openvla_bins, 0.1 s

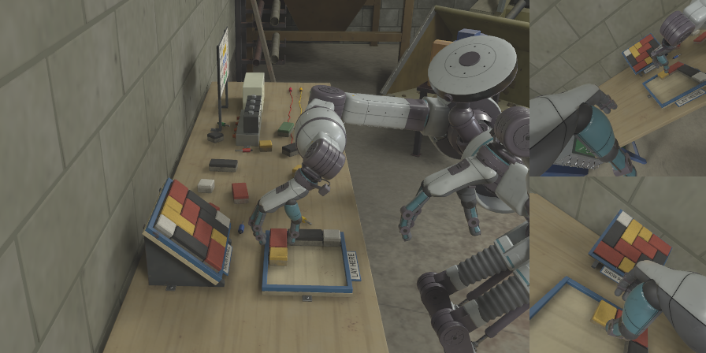R 31 162 1594, -1 90 43, -100 -3 3, 55, tips 22 20 154, 30 95 155, 6 95 155. L 361 107 1228, 0 90 43, 100 0 1, 119, tips 21 14 152, 30 -130 154, 6 -130 154. Base. Camera 914, 0 -90 -43

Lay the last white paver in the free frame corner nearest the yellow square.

122 120 142 128 129 129 141 128 128 128 128 128 128 128 128 128 128 128 128 128 128 128 255 128 128 128 128 128 128 128 128 128 128 128 128
